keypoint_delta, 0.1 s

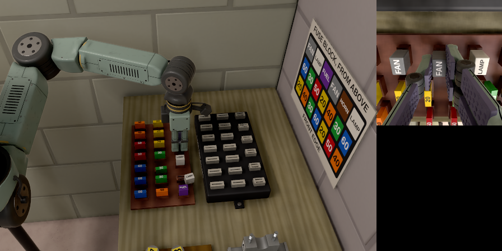R -21 769 659, -1 100 0, 10 0 -100, 16. Base. Camera 823, 0 73 69, 100 -1 0

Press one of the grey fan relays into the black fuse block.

R509475506501500492499500508 B500500500
